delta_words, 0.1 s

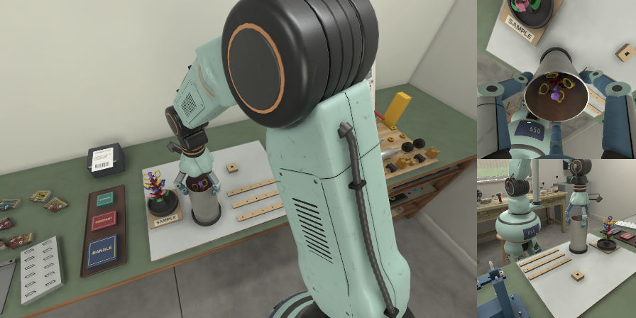R -113 557 416, 1 100 1, 88 -1 47, 80, tips 0 -49 146, 43 23 146, -41 23 146. Base. Camera 735, 0 73 68, 100 0 0

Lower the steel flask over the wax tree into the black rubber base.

R up 3 near 1 tipaway 0 close 15t500526494i462481486m536481486 B500500500
